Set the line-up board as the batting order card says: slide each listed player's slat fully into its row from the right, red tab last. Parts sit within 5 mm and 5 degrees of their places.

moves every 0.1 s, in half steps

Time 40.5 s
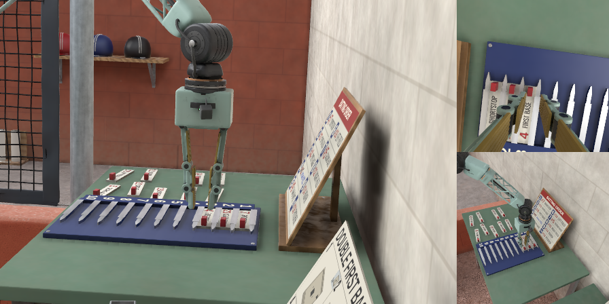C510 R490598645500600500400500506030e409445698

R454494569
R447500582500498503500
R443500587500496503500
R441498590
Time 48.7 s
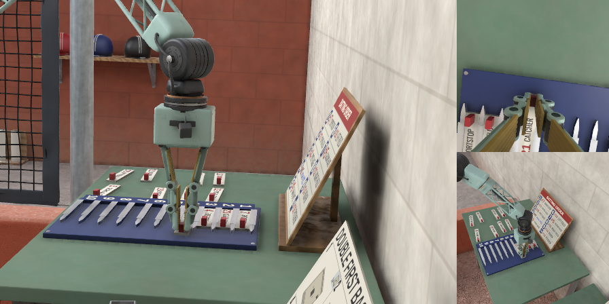C510 R482607628500600499400500506011e406453686

R503500561
R505500554
R504500542
R502500532
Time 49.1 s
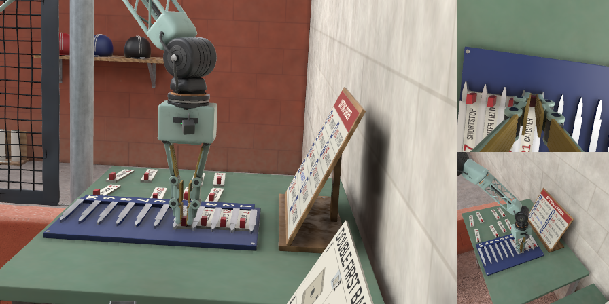C510 R482607639500600499400500506011e408448692

R502500521503500500500
R500500514
hold
hold
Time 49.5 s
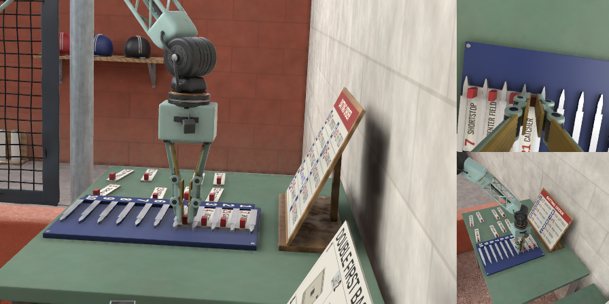C510 R482607641500600500400500506011e408447694

hold
R499500501501500501519
R500498500
hold
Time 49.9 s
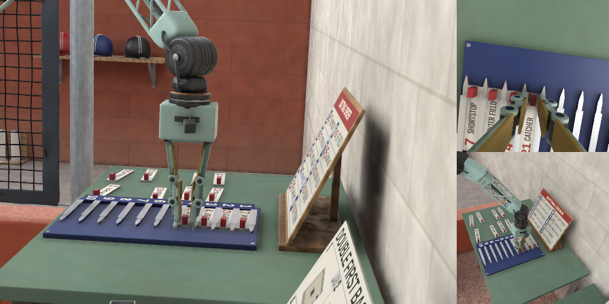C510 R483606642499600500400499506028e408447694

hold
hold
hold
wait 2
R500492500
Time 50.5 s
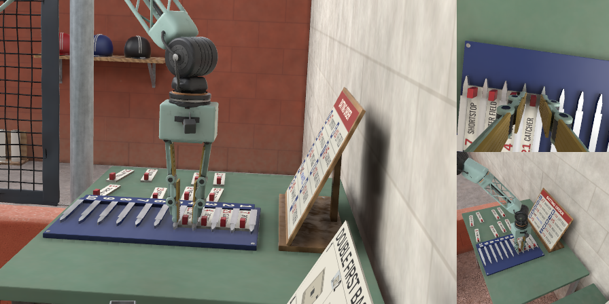C510 R482606642499600500400499506030e408447694

R500482500
R499472501
R499468507
R499468524
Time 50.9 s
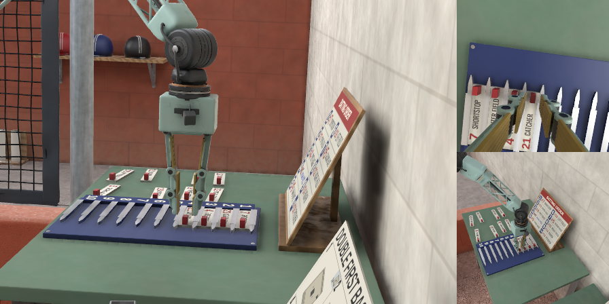C510 R482601642500600500400500506030e406444695

R499474542
R498486567500498500500
R497496585
R495498599
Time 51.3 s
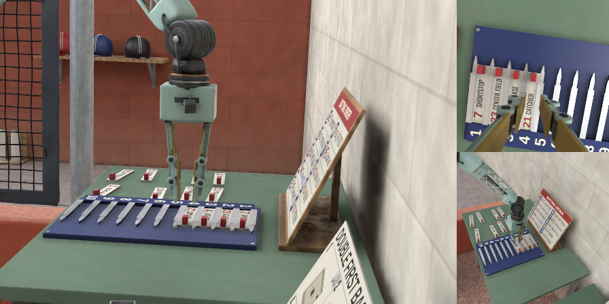C510 R482598656500600500400500505030e406436703

R495500605
R495500608501498501500
R496500606
R496498606
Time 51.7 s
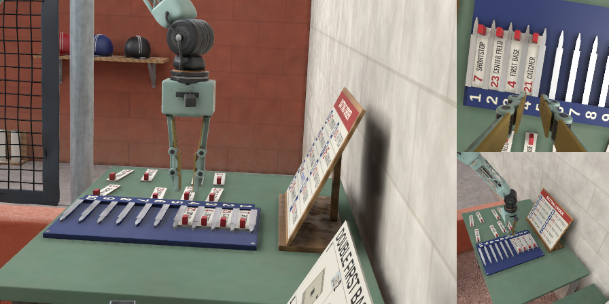C510 R480598679501600499400501505030e407428717

R496500603
R496504595
R497510582504498501500
R498516561
